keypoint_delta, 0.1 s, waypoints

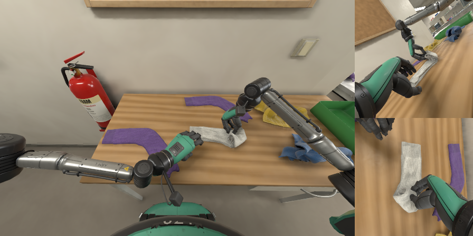R 256 442 302, 39 85 -35, -64 52 56, 0, tips 17 47 121, 24 60 126, 4 57 126, -12 50 121, -28 52 110. L 69 432 217, 46 79 39, -59 61 -53, 44, tips 15 -17 125, 21 -76 125, 4 -76 125, -13 -76 121, -28 -79 109. Base. Head 0 43. Camera 1316, 0 75 66, 100 0 0

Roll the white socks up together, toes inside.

R487513508515489497515492495t503528482i495474488m500488494r500500500l500500500 L501499500495504496501500501t500500500i501500500m501500501l500500500 B500500500 E502500
